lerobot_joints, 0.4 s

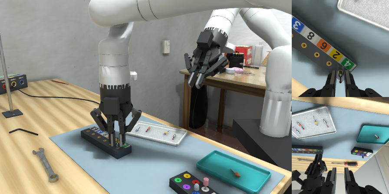R joints -58 43 -106 132 71 35 140, 412 -140 193, 42 49 -76, -77 64 0, 15. L joints 35 64 2 33 -2 83 63, 628 -62 56, 0 0 -100, -99 11 0, 15. Camera 558 489 333, -1 -96 -29, -100 1 0
{"right_j1.pos": -57.6, "right_j2.pos": 43.1, "right_j3.pos": -106.1, "right_j4.pos": 132.0, "right_j5.pos": 70.7, "right_j6.pos": 34.7, "right_j7.pos": 140.1, "right_grip.pos": 18, "left_j1.pos": 35.1, "left_j2.pos": 64.2, "left_j3.pos": 2.5, "left_j4.pos": 33.4, "left_j5.pos": -2.5, "left_j6.pos": 82.5, "left_j7.pos": 62.6, "left_grip.pos": 18}

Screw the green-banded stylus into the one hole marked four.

{"right_j1.pos": -57.6, "right_j2.pos": 43.1, "right_j3.pos": -106.1, "right_j4.pos": 132.0, "right_j5.pos": 70.7, "right_j6.pos": 34.7, "right_j7.pos": 140.1, "right_grip.pos": 18, "left_j1.pos": 36.0, "left_j2.pos": 63.9, "left_j3.pos": 6.0, "left_j4.pos": 34.1, "left_j5.pos": -5.6, "left_j6.pos": 82.1, "left_j7.pos": 39.0, "left_grip.pos": 18}
